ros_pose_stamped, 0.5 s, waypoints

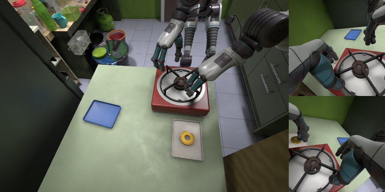R 648 -254 154, 17 8 -98, 69 -72 7, 71, tips 21 13 153, 30 104 155, 6 104 155. L 764 -140 153, -8 -18 -98, -69 72 -7, 71, tips 22 -12 153, 30 -103 155, 6 -103 154. Camera 1120 -258 602, -53 -16 -84, -15 98 -9
right_pose: {position: {x: 0.6483, y: -0.2541, z: 0.1539}, orientation: {x: -0.922, y: -0.375, z: -0.095, w: 0.003}}
right_gripper: {position: 0.0709}
right_thumb: {thumb_x: 0.0214, thumb_y: 0.0128, thumb_z: 0.1533}
right_index: {index_x: 0.0297, index_y: 0.1044, index_z: 0.1550}
right_middle: {middle_x: 0.0059, middle_y: 0.1036, middle_z: 0.1545}
left_pose: {position: {x: 0.7635, y: -0.1398, z: 0.1535}, orientation: {x: 0.369, y: -0.924, z: 0.069, w: 0.072}}
left_gripper: {position: 0.0709}
left_thumb: {thumb_x: 0.0216, thumb_y: -0.0121, thumb_z: 0.1534}
left_index: {index_x: 0.0298, index_y: -0.1033, index_z: 0.1550}
left_middle: {middle_x: 0.0059, middle_y: -0.1035, middle_z: 0.1545}

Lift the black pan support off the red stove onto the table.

right_pose: {position: {x: 0.6470, y: -0.2517, z: 0.1366}, orientation: {x: -0.922, y: -0.375, z: -0.094, w: 0.003}}
right_gripper: {position: 0.0337}
right_thumb: {thumb_x: 0.0215, thumb_y: 0.0312, thumb_z: 0.1533}
right_index: {index_x: 0.0297, index_y: 0.0840, index_z: 0.1550}
right_middle: {middle_x: 0.0059, middle_y: 0.0827, middle_z: 0.1546}
left_pose: {position: {x: 0.7643, y: -0.1379, z: 0.1365}, orientation: {x: 0.369, y: -0.924, z: 0.069, w: 0.073}}
left_gripper: {position: 0.0342}
left_thumb: {thumb_x: 0.0217, thumb_y: -0.0304, thumb_z: 0.1534}
left_index: {index_x: 0.0297, index_y: -0.0835, index_z: 0.1550}
left_middle: {middle_x: 0.0060, middle_y: -0.0825, middle_z: 0.1545}
